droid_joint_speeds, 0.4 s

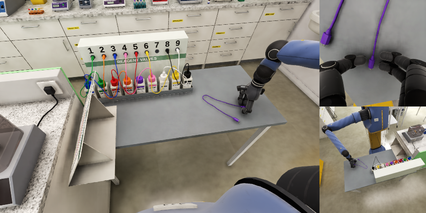R joints 106 81 -125 106 -71 -3 142, 566 -649 805, -1 0 -100, 89 -46 -1, 30, tips 0 -27 159, 15 26 160, -15 25 160. Torso joints 695. Base. Camera 129 -29 1506, 62 -16 -77, -25 -97 -1

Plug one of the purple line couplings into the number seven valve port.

[-0.12, 0.00, 0.10, -0.01, 0.01, -0.02, -0.01, 0.80, 0.000, 0.000, 0.000, 0.000, 0.000, 0.000, 0.000, 0.000, 0.000, 0.004, 0.000, 0.000, 0.000]
